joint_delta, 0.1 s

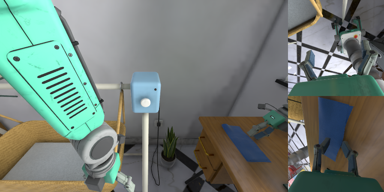R joints 98 48 56 60 -40 -74 -12, 589 -437 791, -8 48 -88, 13 -87 -48, 35. L joints 155 -13 28 142 -2 -10 33, 269 141 833, 0 0 -100, 0 -100 0, 116. Torso joints 219. Base. Head 10 32. Camera 132 12 1245, 84 15 -53, 17 -99 0

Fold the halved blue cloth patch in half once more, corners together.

R518505498488503477493506 B500500500
